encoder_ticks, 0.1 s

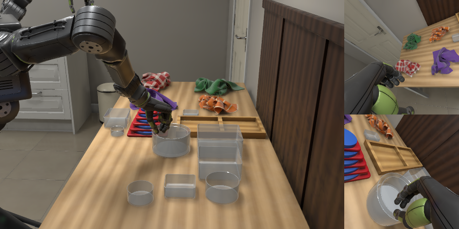R joints -61 128 28 119 26 -38 100, 481 -264 92, 9 0 -100, 99 10 9, 7, tips 15 36 124, 24 58 126, 7 58 126, -10 43 56, -22 42 51. L joints 118 75 -69 107 91 -102 32, 398 371 446, 0 0 -100, -100 0 0, 55, tips 15 -12 124, 21 -82 126, 4 -82 125, -12 -83 122, -27 -84 109. Torso joints 430. Base. Camera 7 -1290 591, 42 83 -37, 89 -45 0
1359,3505,2364,3402,2346,1621,3183,7,15,36,124,24,58,126,7,58,126,-10,43,56,-22,42,51,3387,2900,1260,3268,3086,888,2412,55,15,-12,124,21,-82,126,4,-82,125,-12,-83,122,-27,-84,109,430,0,0,2048

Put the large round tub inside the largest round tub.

1373,3507,2360,3406,2358,1622,3177,15,15,33,124,24,62,126,6,62,126,-10,40,61,-21,39,55,3387,2900,1260,3268,3086,888,2412,55,15,-12,124,21,-82,126,4,-81,125,-12,-83,122,-28,-85,109,430,0,0,2048
